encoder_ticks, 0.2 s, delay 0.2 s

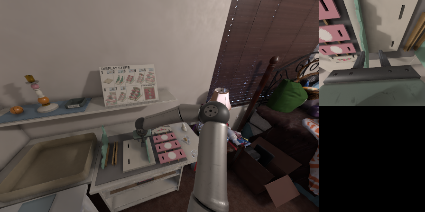R joints 41 45 71 115 -75 48 -111, 568 91 152, 38 1 -92, 1 100 2, 40. Torso joints 467. Camera 18 124 743, 83 -24 -51, -28 -96 0
2520,2560,2859,3353,1199,2600,789,40,467

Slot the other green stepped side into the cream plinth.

2340,2603,2853,3229,1284,2714,807,40,467
